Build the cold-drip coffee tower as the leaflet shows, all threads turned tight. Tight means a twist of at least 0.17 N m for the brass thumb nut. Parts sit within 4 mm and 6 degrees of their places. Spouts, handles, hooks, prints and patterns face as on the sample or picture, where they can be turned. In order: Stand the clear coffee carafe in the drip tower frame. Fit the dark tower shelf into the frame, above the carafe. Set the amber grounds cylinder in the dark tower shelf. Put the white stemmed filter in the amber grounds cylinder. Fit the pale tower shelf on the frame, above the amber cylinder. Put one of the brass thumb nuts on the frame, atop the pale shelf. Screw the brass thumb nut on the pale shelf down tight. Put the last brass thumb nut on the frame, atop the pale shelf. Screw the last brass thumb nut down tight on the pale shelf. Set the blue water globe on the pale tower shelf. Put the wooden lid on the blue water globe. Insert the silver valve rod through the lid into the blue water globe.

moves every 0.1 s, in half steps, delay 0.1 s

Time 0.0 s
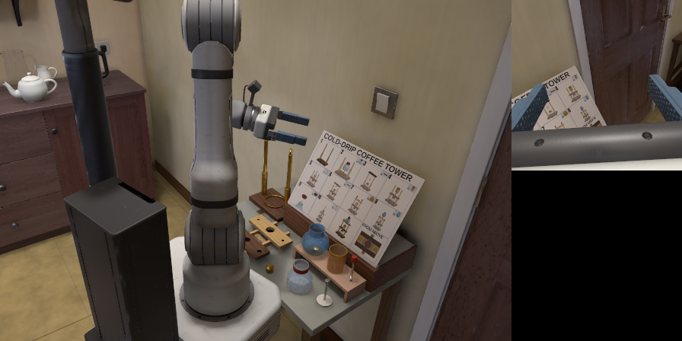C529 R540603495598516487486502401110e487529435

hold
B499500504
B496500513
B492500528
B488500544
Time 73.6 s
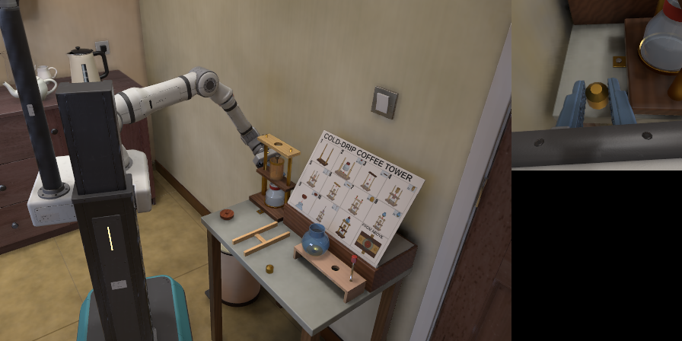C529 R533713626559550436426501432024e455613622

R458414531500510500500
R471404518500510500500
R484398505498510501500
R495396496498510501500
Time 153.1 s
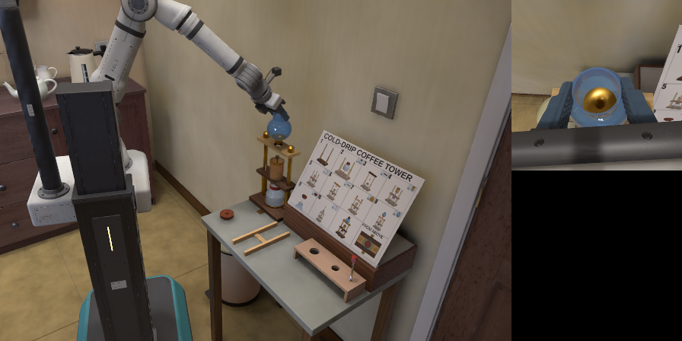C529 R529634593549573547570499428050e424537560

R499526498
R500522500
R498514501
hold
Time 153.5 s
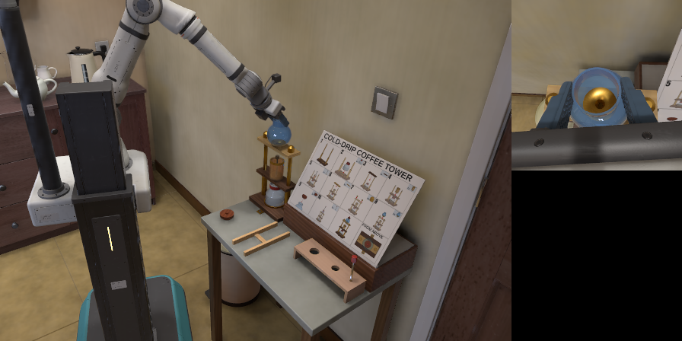C529 R529639593549573547570499428050e427539560

hold
hold
R500500500499500498516
hold
R500500500500500500500
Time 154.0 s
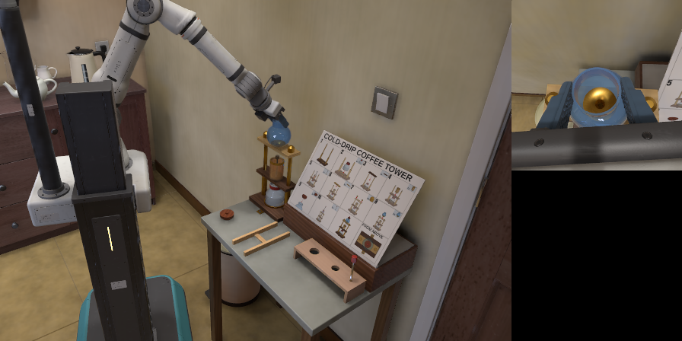C529 R529640593550573547570499428050e427538560

hold
hold
hold
R499490498500500500507
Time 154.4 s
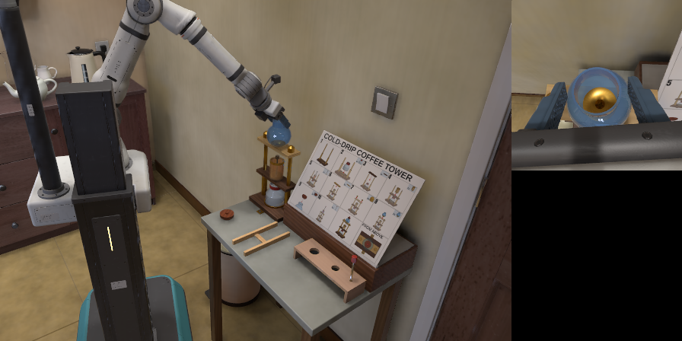C529 R529640593550573547570499428066e427539560

R495478496
R491462494
R487454491
R476466484
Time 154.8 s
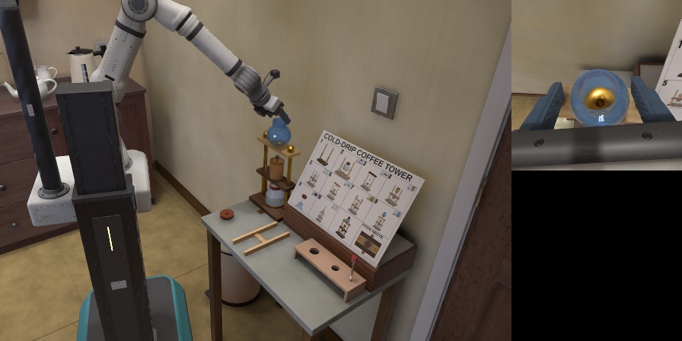C529 R528634592550573547570499428073e424537559

R460490478498498501500
R447520472498496501500
R440546469499494503500
R444570471499492503500
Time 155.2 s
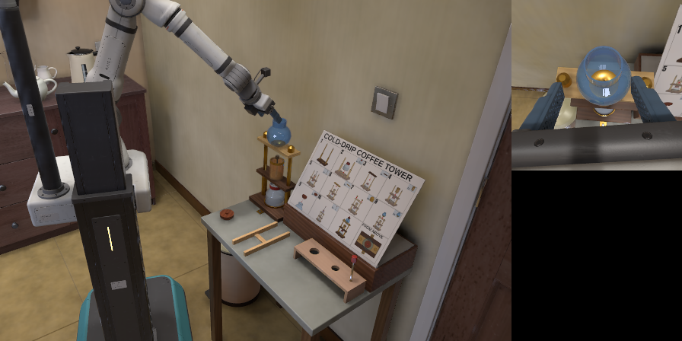C529 R518634587548574548571499430073e417534558

R451586474497492502500
R458594479497492502500
R462596481498492504500
R461596482498490504500
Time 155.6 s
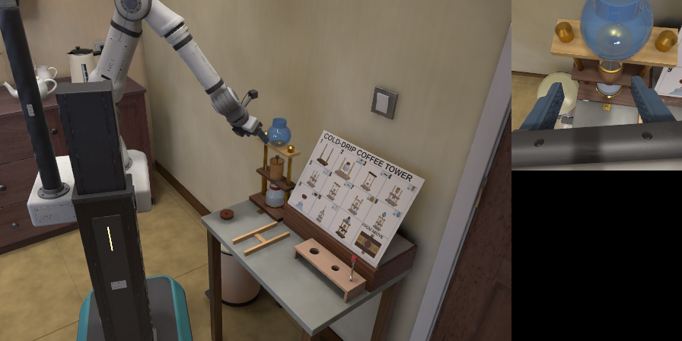C529 R508653581544575549575499434073e422536555

R459596481497490502500
R458594482497492502500
R457592480497492502500
R454592479497490502500
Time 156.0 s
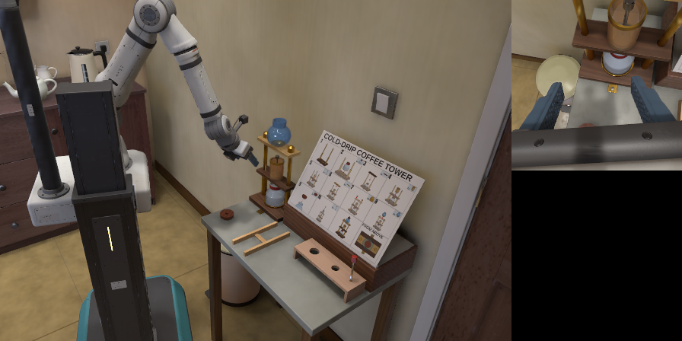C529 R498676577539577551580499440073e438545551

R454592479497490502500
R455592481497492502500
R455592481497492502500
R456592483497492502500
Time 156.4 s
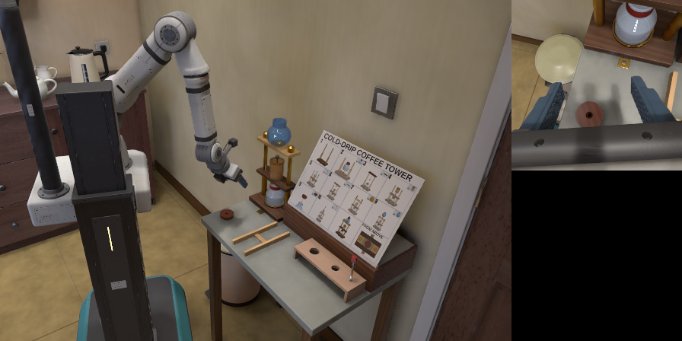C529 R488696572534579552584499445073e452558545

R462590484497492502500
R472582489497494502500
R480570494
R489548497
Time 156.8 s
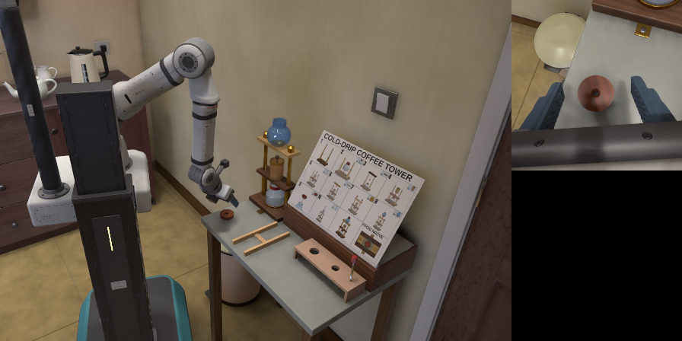C529 R482712570531580552586500449073e462571540

R497530502
R499514503
hold
hold
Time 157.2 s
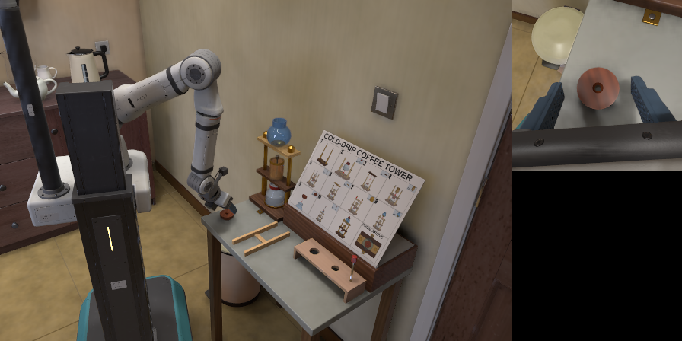C529 R481718570531580552586500449073e467578539

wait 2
R501506502
R501512502
R502520503
R503524505
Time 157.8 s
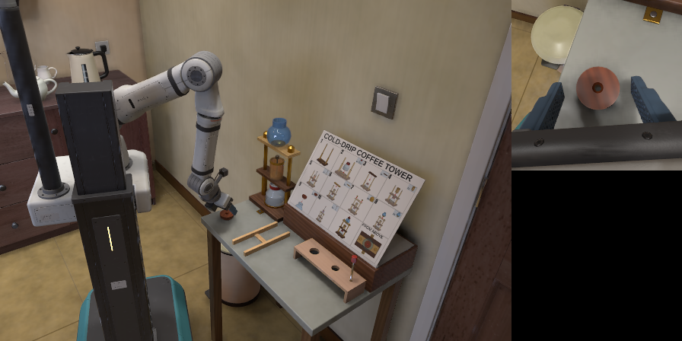C529 R481720570531580552586500449073e467579539

R503526505
R503524505
R502520503
R502514503
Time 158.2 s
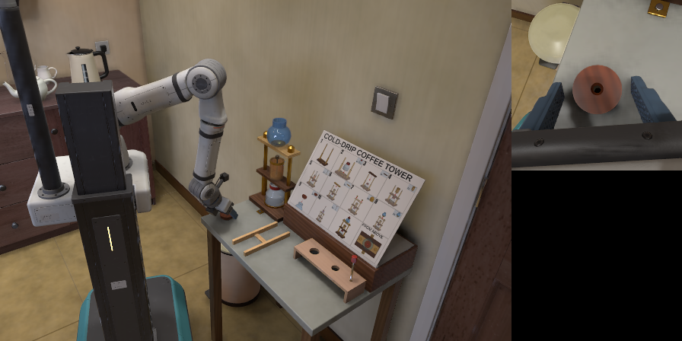C529 R482726571531580552586500449073e470585540

R501508502
R500502500
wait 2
R500500500500500500474
hold
